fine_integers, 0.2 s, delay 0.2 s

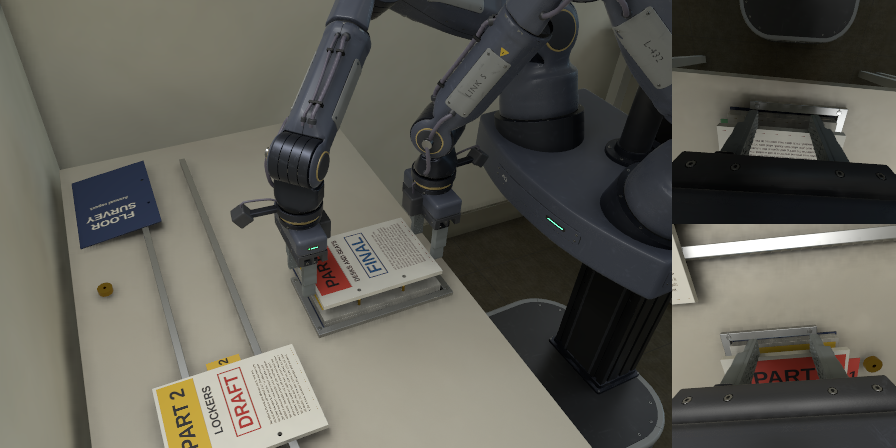R 581 -57 806, 2 -1 -100, -3 -100 1, 58. L 352 -48 805, -2 0 -100, 3 100 0, 58. Base. Camera 820 605 1510, -32 -69 -65, -91 42 0
58102,-5714,80622,31345,-517,298,5760,35160,-4786,80467,-521,-31209,27,5805,0,0,0

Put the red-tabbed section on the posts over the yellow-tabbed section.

57568,-5665,78856,31342,-383,29,5742,35744,-4819,78867,-465,-31378,69,5778,19,-19,1
